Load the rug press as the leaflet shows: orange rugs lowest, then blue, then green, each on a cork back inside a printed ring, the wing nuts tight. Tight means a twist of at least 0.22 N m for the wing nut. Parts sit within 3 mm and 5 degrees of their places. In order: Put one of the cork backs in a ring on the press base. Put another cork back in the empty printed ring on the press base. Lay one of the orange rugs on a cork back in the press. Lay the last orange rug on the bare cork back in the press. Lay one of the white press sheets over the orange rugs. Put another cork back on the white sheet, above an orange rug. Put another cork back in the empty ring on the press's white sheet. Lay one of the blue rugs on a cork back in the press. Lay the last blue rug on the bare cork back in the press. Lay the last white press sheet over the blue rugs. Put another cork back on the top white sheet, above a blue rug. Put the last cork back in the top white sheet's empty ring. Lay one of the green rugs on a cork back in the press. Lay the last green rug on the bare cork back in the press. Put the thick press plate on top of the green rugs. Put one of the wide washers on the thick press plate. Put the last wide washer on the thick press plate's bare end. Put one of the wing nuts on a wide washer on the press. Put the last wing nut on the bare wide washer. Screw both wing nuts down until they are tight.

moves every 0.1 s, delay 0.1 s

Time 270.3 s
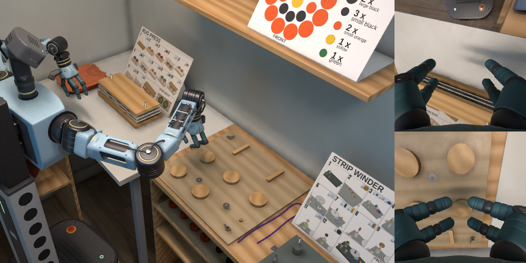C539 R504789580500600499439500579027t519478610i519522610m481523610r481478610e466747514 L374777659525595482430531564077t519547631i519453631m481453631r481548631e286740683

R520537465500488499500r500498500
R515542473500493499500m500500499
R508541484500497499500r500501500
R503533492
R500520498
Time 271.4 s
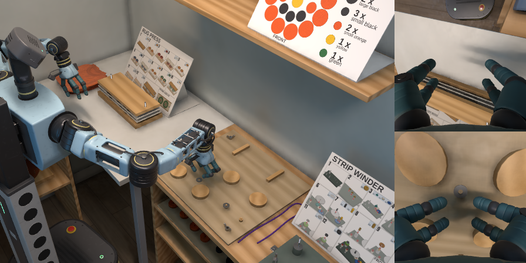C539 R512809567500600500428500570034t519475610i519525610m481525610r481475610e463748508 L374777659525595482430531564077t519547631i519453631m481453631r481548631e286740683

R499515500
R499520500
R499520500
R499514500
hold
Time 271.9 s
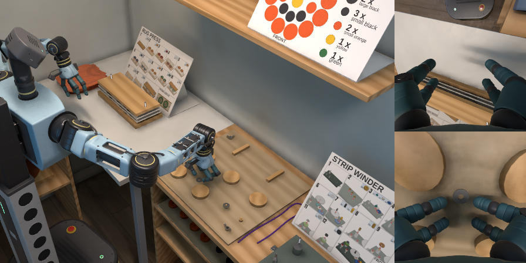C539 R512816567500600500428500570034t519475610i519525610m481525610r481475610e463750509 L374777659525595482430531564077t519547631i519453631m481453631r481548631e286740683

hold
hold
Rt500504499i500495499m500496499r500504499
hold
Rt500505500i500495500
Rt500505500i500495500m500495500r500505500
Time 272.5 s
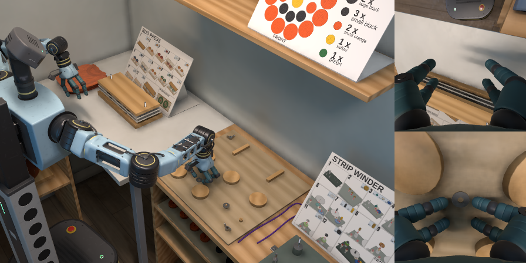C539 R512817567500600500428500570028t518478609i519522609m481523609r481477609e463750509 L374777659525595482430531564077t519547631i519453631m481453631r481548631e286740683

Rt500505500i500495500m500495500r500505500
Rt500505500i500495500m500495500r500505500
Rt500505500i500495500m500495500r500505500
Rt500505500i500495500m500495500r500505500
Rt500505500i500495500m500495500r500505500
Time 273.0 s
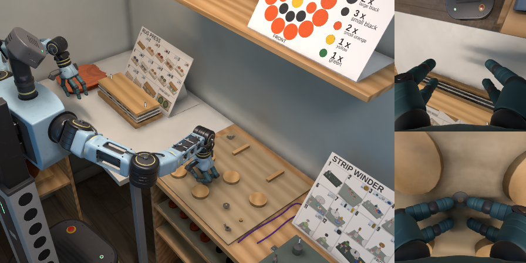C539 R512817567500600500428500570015t519485609i519516609m481517609r481483609e463750509 L374777659525595482430531564077t519547631i519453631m481453631r481548631e286740684

Rt500500501i500500501m500495500r500505500
Rt500500499i500500499m500495500r500505500
Ri500500499m500495500r500505500
Rm500495500r500505500
Rm500495500r500505500
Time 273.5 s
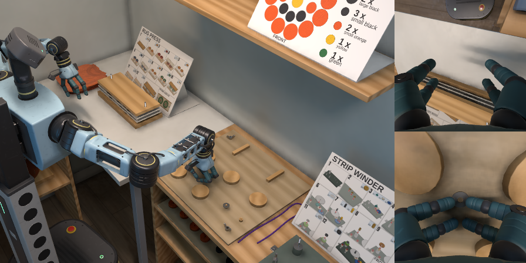C539 R512817567500600500428500570013t519486609i519515609m481509609r481491609e463750509 L374777659525595482430531564077t519547631i519453631m481453631r481548631e286740684

Rm500498500r500503500
Rt500502500i500497499m500499499r500501499
R499499499t500503499i500496498m500498497r500502497
R499495499
R499491500i500495498m500497498r500503498
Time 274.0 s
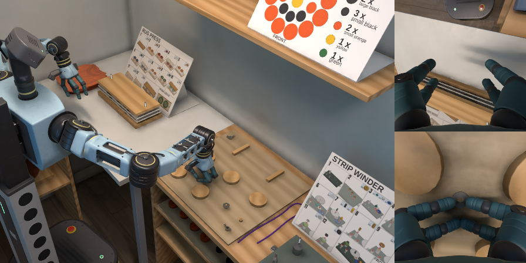C539 R512817567500600500428500570012t519486609i519515609m481506608r481493608e463750509 L374777659525595482430531564077t519547631i519453631m481453631r481548631e286740683

R499486500
R499482500
R499481500t500503498i500495497
R499481500
R499487500
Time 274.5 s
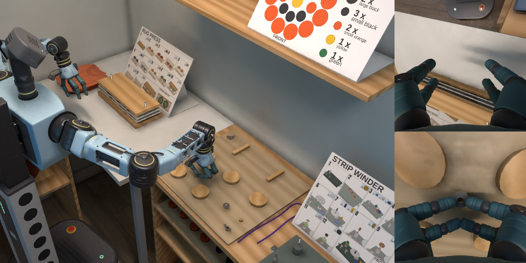C539 R512810567500600500428500570012t519486609i519515609m481506608r481494608e463748508 L374777659525595482430531564077t519547631i519453631m481453631r481548631e286740683

hold
hold
hold
R499498500
R499496500
R499493500
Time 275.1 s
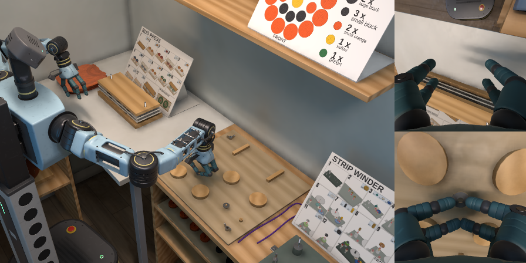C539 R512808567500600500428500570012t519486609i519515609m481506608r481494608e463748508 L374777659525595482430531564077t519547631i519453631m481453631r481548631e286740683

R498488500
R498481500
R497473502
R496466505
R493462510499499500500
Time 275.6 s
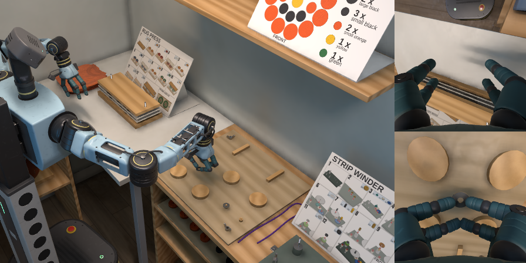C539 R511799568500600500428500570012t519486609i519515609m481506608r481494608e463747508 L374777659525595482430531564077t519547631i519453631m481453631r481548631e286740683

R489462516
R485464523
R480470530
R476476537e511500523
R472484542
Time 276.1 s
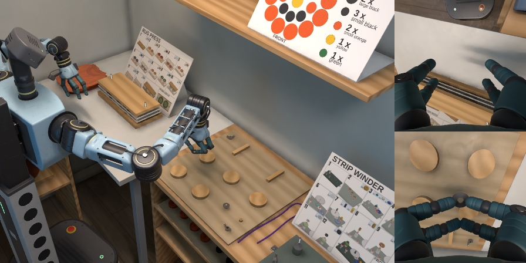C539 R505785579500600500428501569012t519486609i519515609m481506608r481494608e466747515 L374777659525595482430531564077t519547631i519453631m481453631r481548631e286740683

R470490546
R468495548
R467498549
R467499550
R467499550
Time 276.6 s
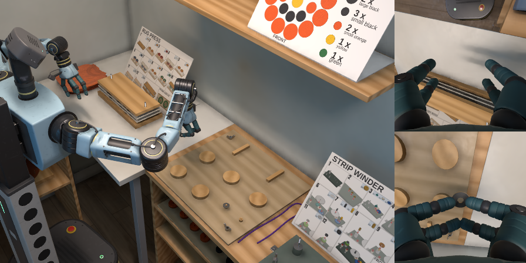C539 R492783600500600499428501569012t519486609i519515609m481506608r481494608e471749530 L374777659525595482430531564077t519547631i519453631m481453631r481548631e286740683

R466499550e505499542
R466500550e503495544
R467500550e500495543
R467499550e498490544
R467499550e495491545
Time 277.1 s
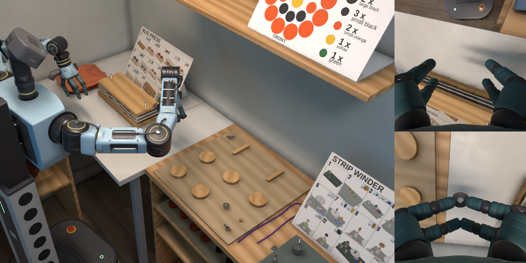C539 R478783622500600499428501569012t519486609i519515609m481506608r481494608e472748549 L374777659525595482430531564077t519547631i519453631m481453631r481548631e286739683

R467500549
R467500550
R468500550
R468501549
R469502547
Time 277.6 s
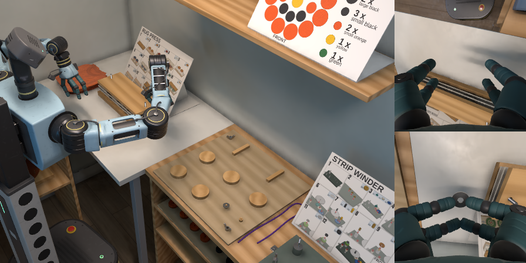C539 R464783644500600498428501569012t519486609i519515609m481506608r481494608e466746570 L374777659525595482430531564077t519547631i519453631m481453631r481548631e286740683

R471503544
R474505540
R478506533
R482507526
R488506518
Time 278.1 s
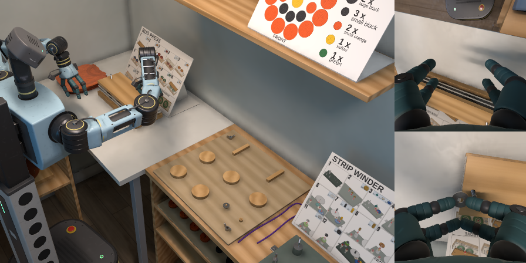C539 R453785661500600498428501569012t519486609i519515609m481506608r481494608e456745586 L374777659525595482430531564077t519547631i519453631m481453631r481548631e286740683

R492505512
R496504506
R498502503
R499501500
hold
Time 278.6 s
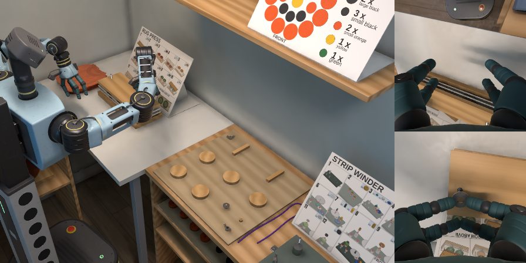C539 R451787665500600499428501569012t519486609i519515609m481506608r481494608e454745590 L374777659525595482430531564077t519547631i519453631m481453631r481548631e286740683

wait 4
R501500498
hold
hold
R500499498
R500499498
hold
R500501498e500497501
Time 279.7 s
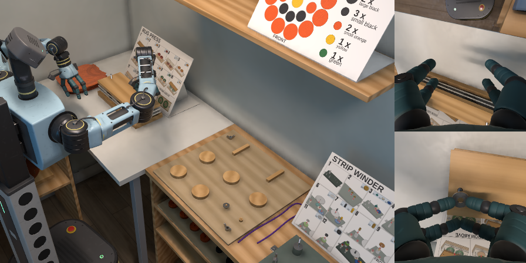C539 R451787665500600499428500569012t519486609i519515609m481506608r481494608e454746589 L374777659525595482430531564077t519547631i519453631m481453631r481548631e286740683

R501507499
R502513499501500500500
R502512499
R502507498
R501504498501500500500t500502499i500494496
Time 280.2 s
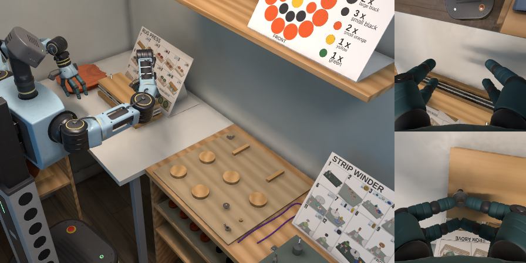C539 R451791665500600500428500569012t519486609i519515609m481506608r481494608e454747589 L374777659525595482430531564077t519547631i519453631m481453631r481548631e286739683

R500505499
R499507499
R499508499
R500512498
R500516498t500503499i500497499m500498499r500502499
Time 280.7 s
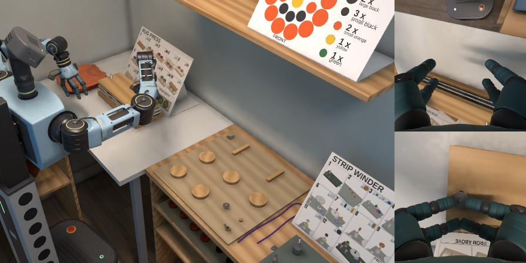C539 R451792665500600501428499569012t519485610i519513607m481506608r481494608e454748588 L374777659525595482430531564077t519547631i519453631m481453631r481548631e286739683

R501516498t500502500i500500502m500499500r500501500
Rt500499500i500503504m500501500r500499500
Rt500495500i500506504m500507500r500493500
Rt500488500i500513503m500515500r500485500
Rt500491500m500516501r500484501
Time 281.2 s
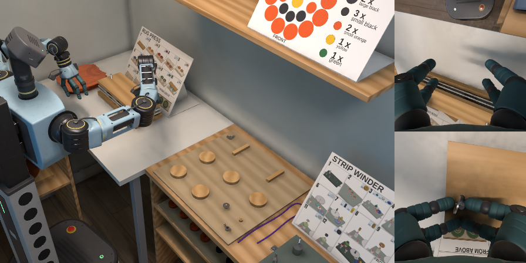C539 R452797665500600500428500569017t519482610i519515607m481510609r481490609e455750588 L374777659525595482430531564077t519547631i519453631m481453631r481548631e286740683

Ri500508502m500513501r500487501
hold
R500499499i500501500
R500493498
R500485498
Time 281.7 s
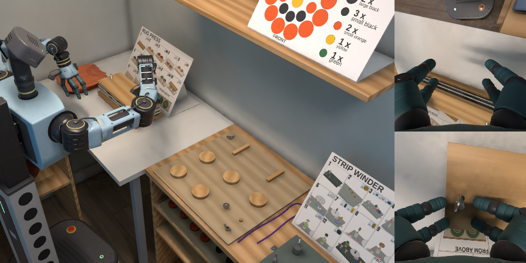C539 R452797665500600500428500569034t519475610i519525609m481524610r481476610e455749588 L374777659525595482430531564077t519547631i519453631m481453631r481548631e286739683

R500480498
R500481499
R500487499
hold
hold
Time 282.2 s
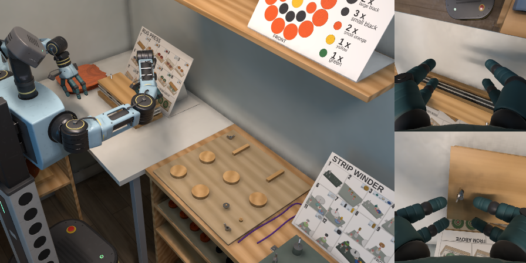C539 R452790665500600501428500569034t519475610i519525609m481525610r481475610e454747589 L374777659525595482430531564077t519547631i519453631m481453631r481548631e286739683

hold
R499499498500496500500
R498499498500491500500
R498499498500485500500
R498499499500481500500
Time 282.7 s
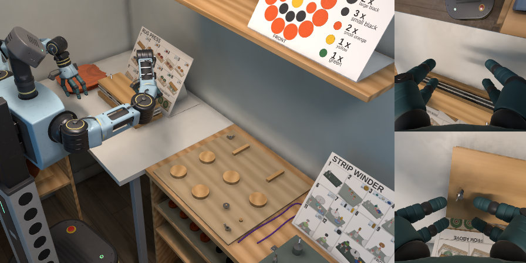C539 R451790665500600500422500562034t519475610i519525609m481525610r481475610e454747589 L374777659525595482430531564077t519547631i519453631m481453631r481548631e286739683

R497499499500479500500
R497499499500478500500
R497499498500477500500
R497499498500477500500
R497499498500477500500e500496500
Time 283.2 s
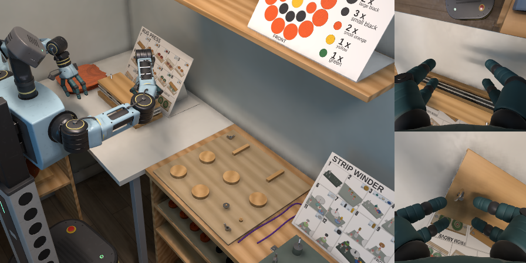C539 R450790665500600500407500536034t519475610i519525609m481525610r481475610e454746589 L374777659525595482430531564077t519547631i519453631m481453631r481548631e286739683

R497499499500478500500
R497499499500478500500
R497499499500478500500
R497499499500477500500
R497499498500477500500
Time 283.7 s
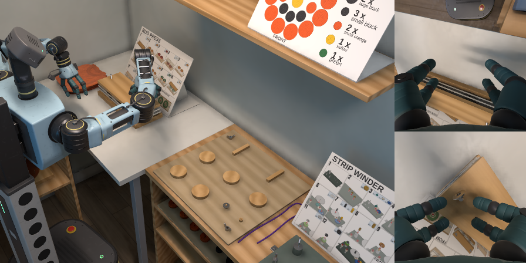C539 R449789665500600500400500500034t519475610i519525609m481525610r481475610e454745589 L374777659525595482430531564077t519547631i519453631m481453631r481548631e286740683

R497499498500478500500
R497499498500478500500
R497499499500478500500
R497499499500478500500
R498499499500481500500
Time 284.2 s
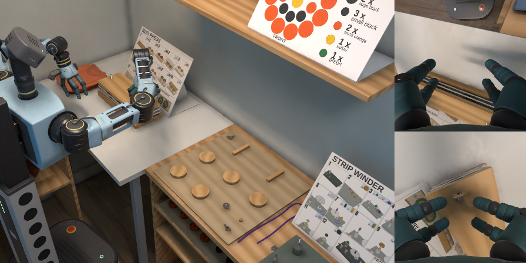C539 R447789665500600500406500466034t519475610i519525609m481525610r481475610e454745589 L374777659525595482430531564077t519547631i519453631m481453631r481548631e286740683

R498499498500486500500
R499499498500492500500
hold
hold
hold
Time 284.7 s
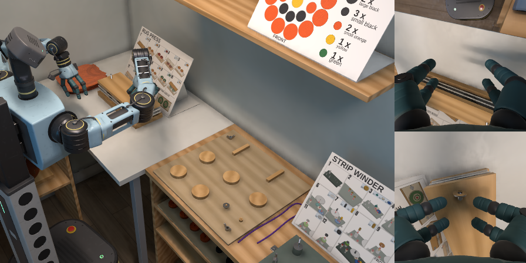C539 R447789665500600499411500454034t519475610i519525609m481525610r481475610e454745589 L374777659525595482430531564077t519547631i519453631m481453631r481548631e286740683

R500505499501500500500
R499511500
R500515500
R500514499
R500513499
R500512498
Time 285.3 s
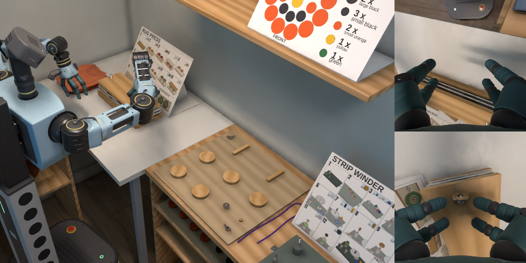C539 R447793665500600500411500454034t519475610i519525609m481525610r481475610e454747589 L374777659525595482430531564077t519547631i519453631m481453631r481548631e286740683

hold
R500504498
hold
hold
R500499499
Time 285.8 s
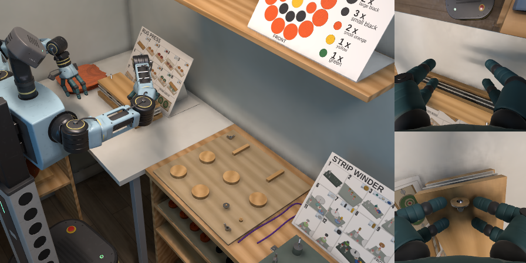C539 R447797665500600500411500454034t519475610i519525609m481525610r481475610e454749589 L374777659525595482430531564077t519547631i519453631m481453631r481548631e286740683

Rt500504500i500495500m500496500r500504500
hold
Rt500504500i500495500m500496500r500504500
Rt500505500i500495500m500495500r500505500
Rt500503498i500497498m500497498r500503498
Rt500503500i500498500m500497500r500503500
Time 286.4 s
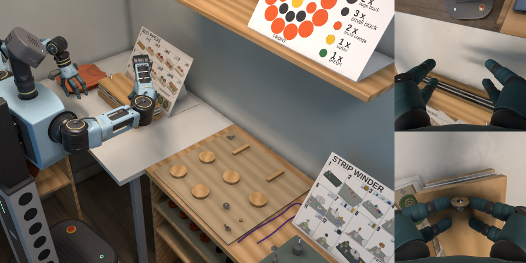C539 R447797665500600500411500454021t519481609i519518609m481519609r481481609e454749589 L374777659525595482430531564077t519547631i519453631m481453631r481548631e286740683

Rt500502499i500497499m500497499r500503499
Rt500502499i500497499m500497499r500503499
Rt500503498i500496498m500497498r500503498
Ri500496498
R500498498t500502499
R500495498
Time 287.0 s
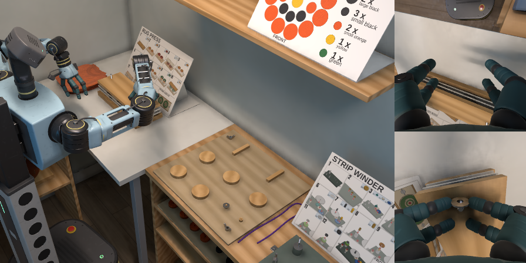C539 R447797665500600500411500454019t519482609i519518609m481515607r481485607e454749589 L374777659525595482430531564077t519547631i519453631m481453631r481548631e286740683

R500491498
R500487498
R500485498e500490501
R500484499
R500486499
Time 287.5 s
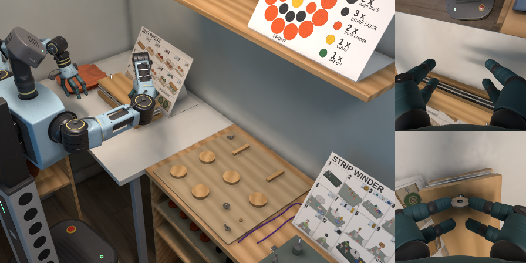C539 R447792665500600500411500454019t519482609i519518609m481515607r481485607e454746589 L374777659525595482430531564077t519547631i519453631m481453631r481548631e286740683

R500491499
hold
hold
hold
R495498504504500502500
R491498510508500504500
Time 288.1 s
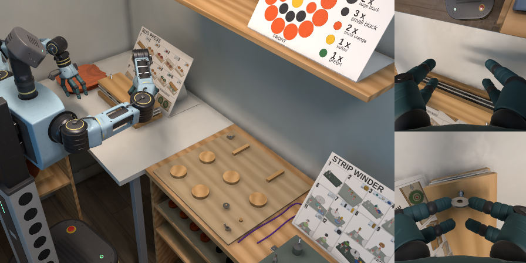C539 R447789665500600500411500454019t519482609i519518609m481515607r481485607e454745589 L374777659525595482430531564077t519547631i519453631m481453631r481548631e286740683

R485497517513500507500
R481497522516500508500
R481499521516500508500
R484502518514500507500
R490510511
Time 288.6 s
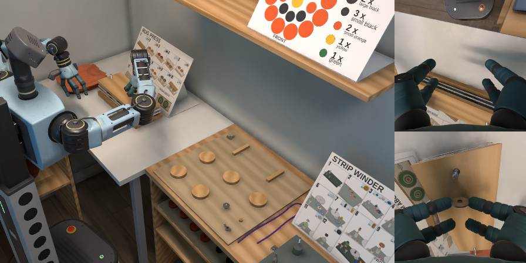C539 R440789674490598519411500454019t519482609i519518609m481515607r481485607e455749588 L374777659525595482430531564077t519547631i519453631m481453631r481548631e286740683

R495516506
R498518501502500501500
R499514499t500501500i500497498
R499508498i500499499
R500503498t500499500i500501500m500501500r500499500
